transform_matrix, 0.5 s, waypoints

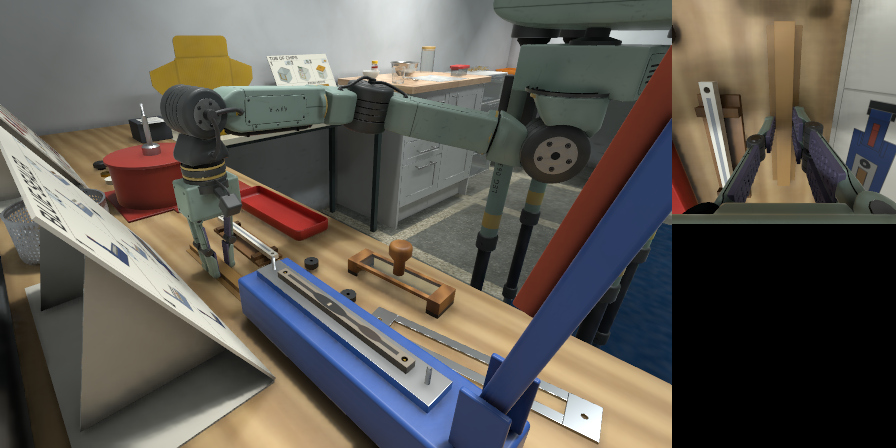R 793 -267 822, 0 0 -100, 100 5 0, 21. Base. Camera 979 268 1161, -57 -69 -46, -77 64 0
matrix: -0.050 0.999 0.001 0.793 0.999 0.050 -0.002 -0.267 -0.002 0.000 -1.000 0.822; gripper: 0.021
base: 0.000 0.000 0.000

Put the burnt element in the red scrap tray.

matrix: -0.050 0.999 0.002 0.793 0.999 0.050 -0.002 -0.266 -0.003 0.002 -1.000 0.838; gripper: 0.026
